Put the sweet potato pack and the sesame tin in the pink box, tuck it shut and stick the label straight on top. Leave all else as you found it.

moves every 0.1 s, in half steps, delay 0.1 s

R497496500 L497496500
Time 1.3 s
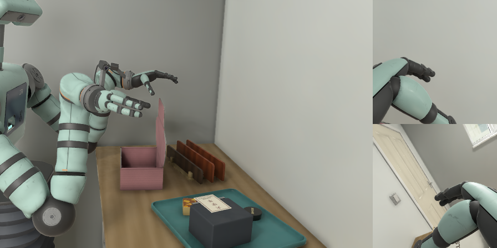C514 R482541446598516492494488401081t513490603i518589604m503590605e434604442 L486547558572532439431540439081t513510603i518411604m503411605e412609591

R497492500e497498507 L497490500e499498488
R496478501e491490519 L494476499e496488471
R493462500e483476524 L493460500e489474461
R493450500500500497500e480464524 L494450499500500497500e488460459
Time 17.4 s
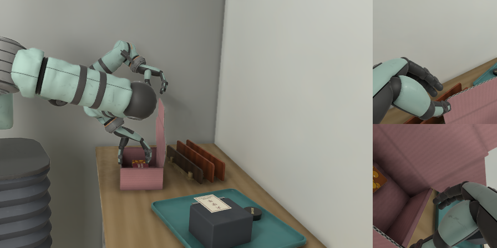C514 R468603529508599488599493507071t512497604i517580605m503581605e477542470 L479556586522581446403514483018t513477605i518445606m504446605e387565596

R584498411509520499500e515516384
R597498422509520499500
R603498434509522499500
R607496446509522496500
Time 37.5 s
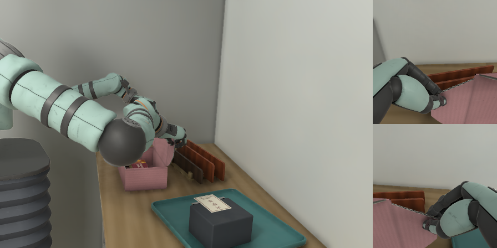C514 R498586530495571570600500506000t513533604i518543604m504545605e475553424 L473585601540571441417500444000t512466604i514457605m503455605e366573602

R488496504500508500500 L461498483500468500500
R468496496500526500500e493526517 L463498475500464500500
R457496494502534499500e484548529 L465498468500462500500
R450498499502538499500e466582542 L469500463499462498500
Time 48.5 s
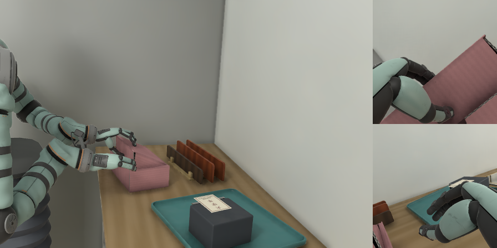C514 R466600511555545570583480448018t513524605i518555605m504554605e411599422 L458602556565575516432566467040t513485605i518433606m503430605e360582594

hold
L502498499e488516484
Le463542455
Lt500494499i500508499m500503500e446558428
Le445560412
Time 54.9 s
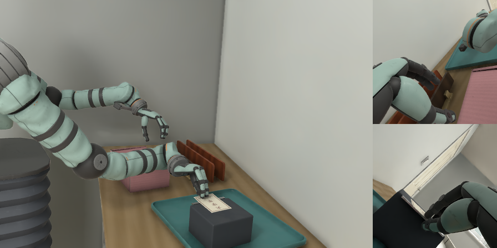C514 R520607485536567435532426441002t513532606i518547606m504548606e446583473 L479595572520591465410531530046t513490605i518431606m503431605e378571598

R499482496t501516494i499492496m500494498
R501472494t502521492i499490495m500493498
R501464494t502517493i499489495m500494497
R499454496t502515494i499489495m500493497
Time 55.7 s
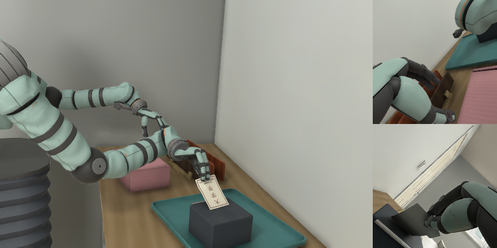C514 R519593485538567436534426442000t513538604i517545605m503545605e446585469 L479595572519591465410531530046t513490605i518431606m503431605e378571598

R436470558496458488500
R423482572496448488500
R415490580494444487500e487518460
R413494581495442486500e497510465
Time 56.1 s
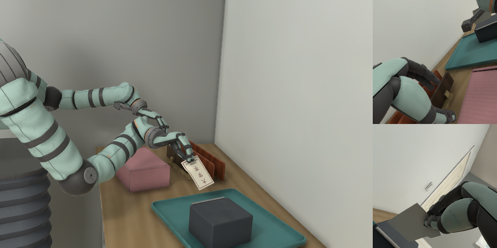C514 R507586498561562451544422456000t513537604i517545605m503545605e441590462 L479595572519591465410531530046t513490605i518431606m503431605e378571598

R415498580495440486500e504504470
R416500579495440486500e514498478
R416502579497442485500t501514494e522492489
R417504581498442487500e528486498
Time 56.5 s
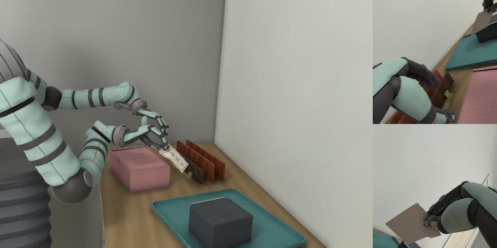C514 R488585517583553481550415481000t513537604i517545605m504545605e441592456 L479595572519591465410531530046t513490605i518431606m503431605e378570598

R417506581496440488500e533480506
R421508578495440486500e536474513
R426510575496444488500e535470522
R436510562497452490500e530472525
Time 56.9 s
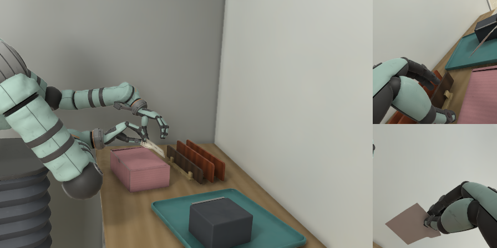C514 R470587537588544519544410505000t513537604i517545605m504545605e448588457 L479595572519591465410531530046t513490605i518431606m503431605e378571598

R451508549497462492500e525476521
R472504527499478496500
R491498509t501513495i500489495m500493496
R500496500500498500500
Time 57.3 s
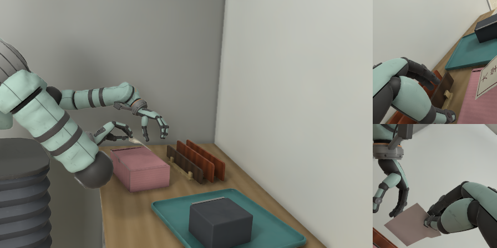C514 R459589548582539542535408517000t513537604i517545605m504545605e452583461 L479595572519591465410531530046t513490605i518431606m503431605e378571598

hold
R500500500t500508497i499493497m501495497 L498498497502502499500t500498500i500503500m500503500
R506508518496502505500 L493500497508512501500t500495500i500505500m500505500
R512518538491504511500 L488500496518526504500m500505500
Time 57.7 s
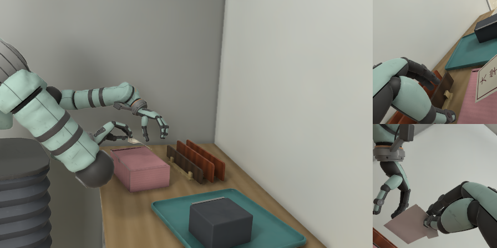C514 R459589549582539543535408518000t513537604i518545605m503544605e452583462 L479595572520592465410531530046t513490605i518432606m503432605e378571598

R511524539491506511500t500510496i499492496 L484502494526536506500t500496500i500506500m500505500
R508526529493504507500t500511496i499491496m501494497 L483504493531544505500t500496500i500505500m500505500
R498526511t500513495i499490496m501493497 L480504492533548506500t500495500
R490524497 L479506491535548507500t500496499i500504499m500501499
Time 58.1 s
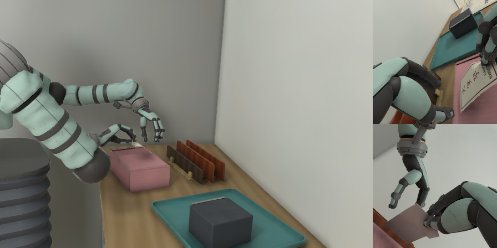C514 R462596557580547537542412522000t513537604i517545605m504545605e448584469 L475597571507598481423517562033t513484605i518439606m503439605e384564599

R489524491501500502500t499508497i500492497m500494497e491506501 L478508486535544507500t501487497i499509498m500504499
R489524491 L480510482530540508500t500499500i499500500m500501500
R491522494 L482518481522532507500i500497501
R495518496i499493497 L486524480514522502500
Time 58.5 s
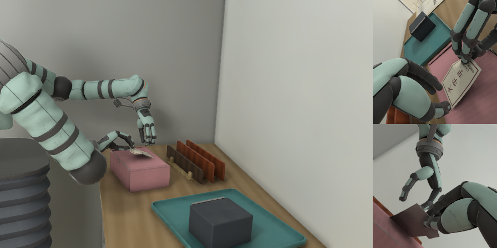C514 R459602556580548537542412522000t513536604i518545605m504545605e445585468 L471600569499600504447496585022t513477604i517444605m503441605e389560598

R496508498 L490524483507510500500
L492522486503502500500m500499500
R499498498 L494520492
L497518495
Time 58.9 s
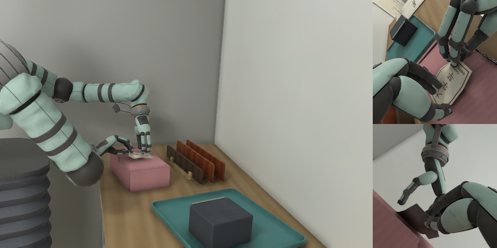C514 R459604556580548537543412522000t513536604i518545605m504544605e445586468 L469605567499600509454491588027t513481605i518440606m503441605e389562597

R502496499t500510496i499492497 L499514498
Rt500512495i499492496
Rt500514495i499491496m500493496 Li500498500
R500496500t500514494i499490495 Li500497500
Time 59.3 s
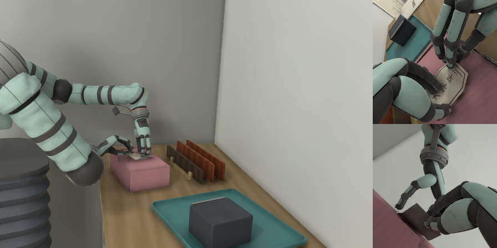C514 R459604556580548537543412522000t513536604i518544605m504544605e445586468 L469607566500600508453492588027t513481605i518443605m503440605e389563596

hold
Li500496501
Rt499498500i500504500m500504500
Rt499495500i499504500 Li500496502
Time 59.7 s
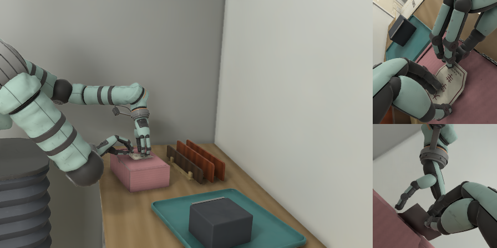C514 R459604556580548537543412522000t512536604i518544605m503544605e445586469 L469607566500600508454492588027t513481605i518442604m503440605e389563596

Rt499494501i499504500m501504500
Rt499496500i499504500m500504500 Li500495502
Rt501500500i500504500m500504500
Rt501505499i501504500m499504499
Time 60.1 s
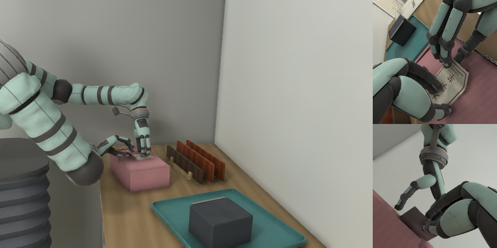C514 R459604556580548537543412522006t512530605i517549605m503549605e445586469 L469607566500600508454492588027t513481605i518442605m503440605e389563596

Rt502508499i501504500m499504500 Li500495501
Rt502507499i501504500m499505500 Li500494501
Rt502507499i500505500m500506501
Rt503508498i500505500m500506500
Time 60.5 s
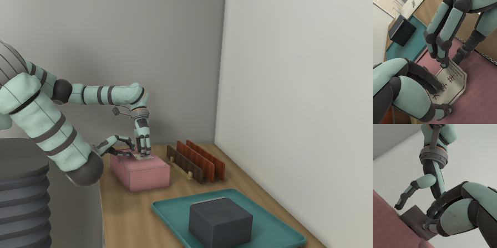C514 R459604556580548537543412522008t513533605i518554604m502554604e445586469 L469607566499600508454492588027t513481605i518442605m503440605e389563596

Rt503508498i500506501m500506501
Rt503507497i500505500 Li500493501
Rt502505497
Rt501501499i500502500
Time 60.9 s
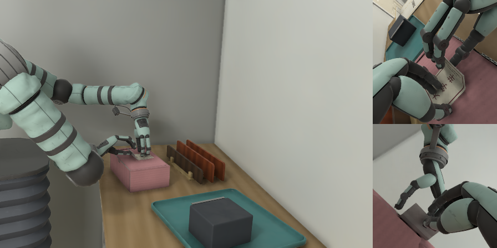C514 R459604556580548537543412522012t514536605i518560605m502561605e445586468 L469607566499600508454492588027t513481605i518442605m503440605e389563596

R496494498t501500499 L497510500
R493496497t500499500 Li500492501
R492498496
R492496496t501503499 Li501492502
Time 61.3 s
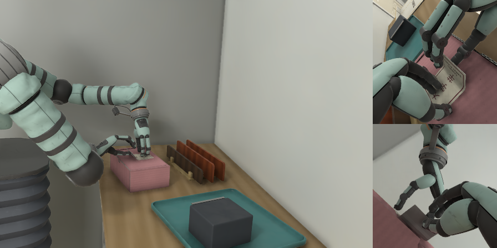C514 R459604556580548537543412522017t513533604i518562605m502562605e445586468 L469607566500600508454492588027t513481605i517441605m503440605e389563596

R494496495t501506498 L500510500
R493498493t499503499 Li501492502
R493498493t498498501m501501500
R491496494t497496501i500501500 Li500491501
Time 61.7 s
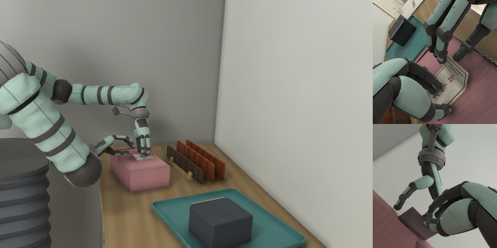C514 R457604555580548537542412522013t514537603i518562605m502562605e444587468 L469607566500600508454493588027t513481605i518441605m503440605e389563596

R487492492t498496501m501501500
R480488489
R474482484t499498500 Li500490501
R471478484m500501500e495504493
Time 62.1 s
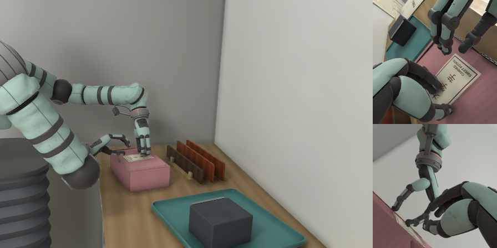C514 R454602553580548537543412522018t511532605i518563605m503563605e443588467 L469607566500600508454493588027t513481605i518441605m503440605e389563596

R482486488
hold
hold
R502498499
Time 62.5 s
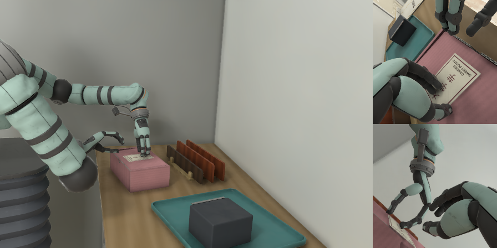C514 R450600551580548537543412522020t511531604i518563605m503563605e442588465 L469607566500600508454492588027t513481605i518441605m503440605e389563596

Li501490502
hold
Li501489502
R502498499
Li500489501
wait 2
R503490480t502486500i500498500m500498500 L499500498492498496500i500489501
R507478461t502480500i500504500m500504500 L502490499483498490500
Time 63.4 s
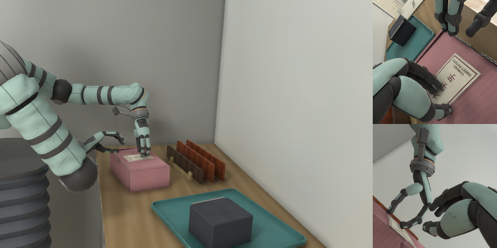C514 R450599551580548537543412522020t511531604i518563605m503563605e442588466 L469607566500600507454494588028t513481605i518440605m503440605e389563596

R509470447t502479500i500508500m500508500 L517488493483498490500
R509466437e529494450 L528492488488500494500i500505500
R509464433e529490448 L519504489i500509499
R510464434e525492448 L507514493502500499500i500509499
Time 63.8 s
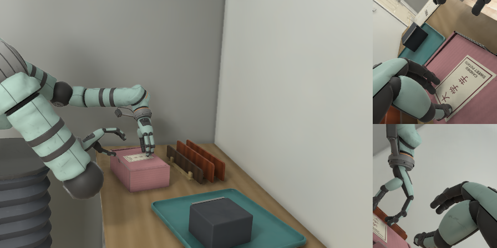C514 R452593539579548537543412522048t513510605i518570605m503570605e447588456 L473606565506600496453506588031t513481605i518433606m503440605e389565595

R508468445e519492454 L502510496511498505500
R505476459e515494465 L500506497519498509500
R505488477 L499496498508500504500
R503496493 L492488499493500497500
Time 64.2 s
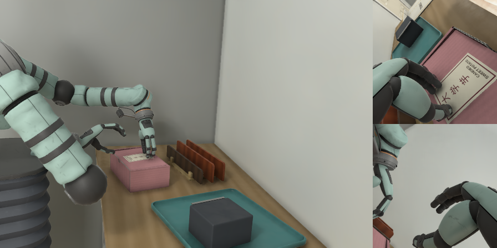C514 R454587528579548537543412522050t513508605i518571605m503571605e452586446 L473607564502600504452497588028t513481605i518440605m503440605e392563593

L480488492488500494500
R496496501 L468494486490500493500
L475506489
L488514494500500500500
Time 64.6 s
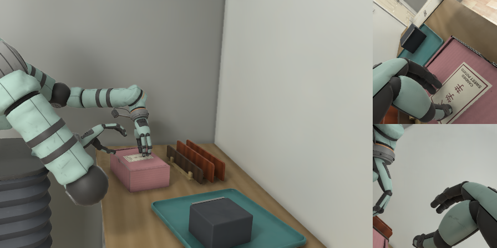C514 R454587528580548537543412522050t513508605i518571605m503571605e452586445 L469606562506600497452506588028t513481605i518440605m503440605e387566595

L498510494510500507500
L501506494517500510500
L498496497506500505500
L492488499493500497500
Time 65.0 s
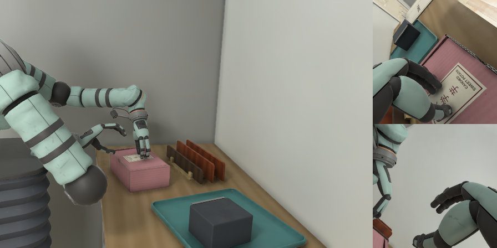C514 R454587527580548537543412522050t513508605i518571605m503571605e452586445 L469607561502600504452497588028t512481605i518441605m503440605e388565595

L480486492488500494500
L468494486488500494500
L476508487
L490516493500500500500
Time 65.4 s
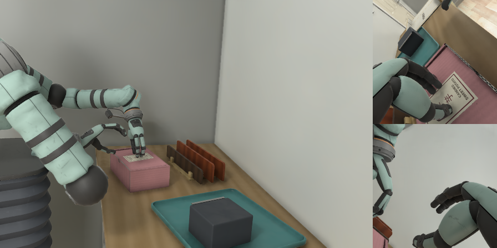C514 R454587528580548537543412522050t513508605i518571605m503571605e452586445 L464606559506600496453506588028t513481605i518441605m503440605e383568597

L499510496512500506500
L502506496520500511500
L498496497506500505500
L492488499492500496500
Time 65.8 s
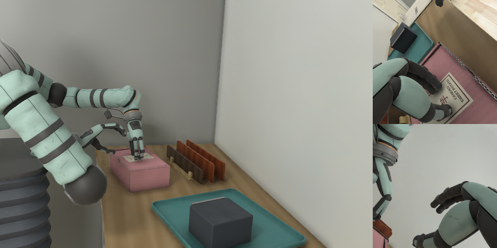C514 R454587528580548537543412522050t513508605i518571605m503571605e452586445 L464607559502600504453497588028t512481605i518441605m503440605e385567597

L480486492487500492500
L468494486489500495500
L476506487
L490516493500500500500
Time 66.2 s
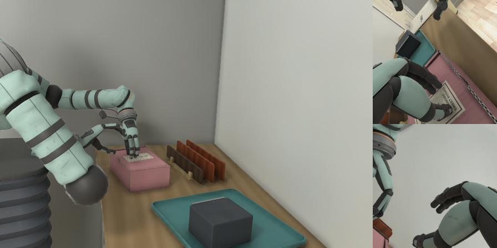C514 R454587528580548537543412522050t513508605i518571605m503571605e452586445 L460606557506600497452506588028t513481605i518441605m503440605e379569598

L499512496511500505500
L502506496520500511500
L502496499
L499486508500500500500
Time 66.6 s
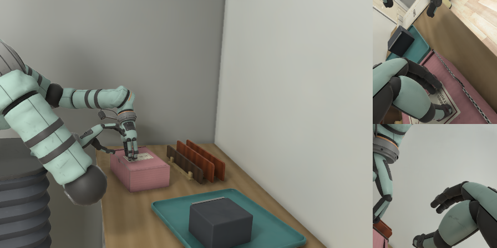C514 R454587528580548537543412522050t513508605i518571605m503571605e452586445 L459607556501600505452496588028t513481605i518441605m503440605e382567598

L498486521499500498500
L496494530504500502500
L496506522
L497514510
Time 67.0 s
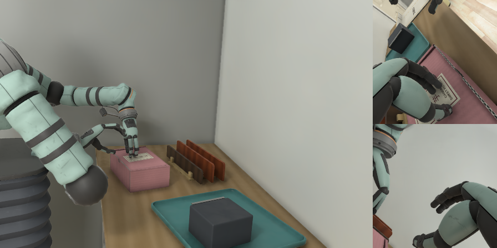C514 R454587528580548537543412522050t513508605i518571605m503571605e452586445 L459606561501600506452495588028t513481605i518441605m503440605e381566600

L498510501
L498504501
L498492501
L498476501502500499500
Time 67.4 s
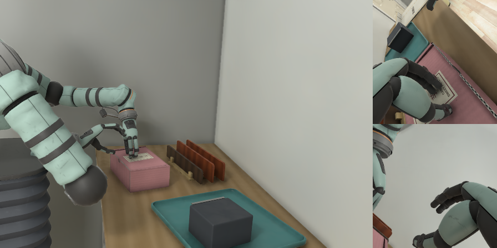C514 R454587528580548537543412522050t513508605i518571605m503571605e452586445 L459607562501600506452495588028t513481605i518440605m503440605e380566600

L498454497500502493500
L494438492497502485500
L490426490494502477500e478496513
L490420485490504473500
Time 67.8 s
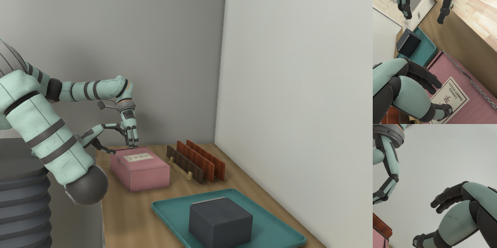C514 R454587528580548537543412522050t513508605i518571605m503571605e452586445 L459597561509600504453501588028t513481605i518440605m503440605e379564603

L491428487490504473500
L493442490493504476500
L497466495495502486500
hold
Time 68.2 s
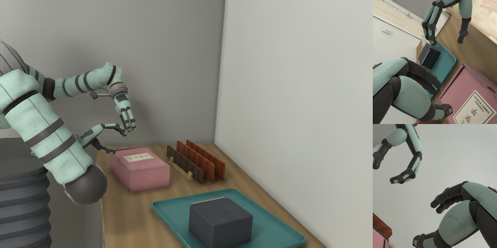C514 R454587528580548537543412522050t513508605i518571605m503571605e452586445 L458583559528596498457514589028t513481605i518440605m503440605e373564605

L500496497
hold
hold
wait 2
R496498498
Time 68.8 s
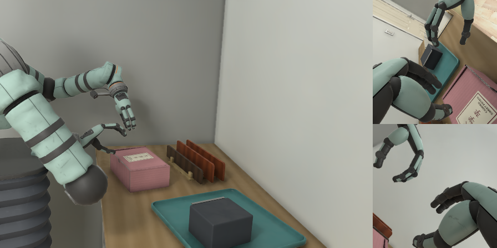C514 R454587528580548537543412522050t513508605i518571605m503571605e452586445 L458582558528596497457515589028t513481605i518440605m503440605e373564606

hold
hold
hold
hold
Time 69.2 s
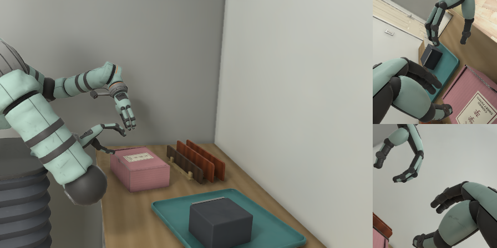C514 R454587528580548537543412522050t513508605i518571605m503571605e452586445 L458582558528596497457515589028t513481605i518440605m503440605e373564605

hold
hold
hold
hold
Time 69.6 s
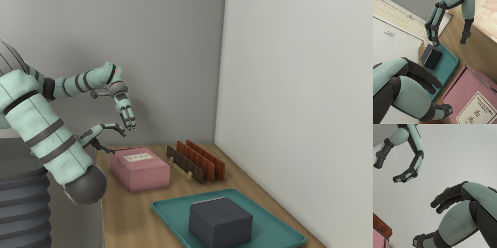C514 R454587528580548537543412522050t513508605i518571605m503571605e452586445 L458582558528596497457515589028t513481605i518440605m503440605e373564605

hold
hold
hold
hold
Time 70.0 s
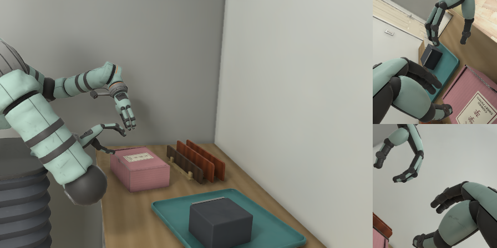C514 R454587528580548537543412522050t513508605i518571605m503571605e452586445 L458582558528596497457515589028t513481605i518440605m503440605e373564605

done
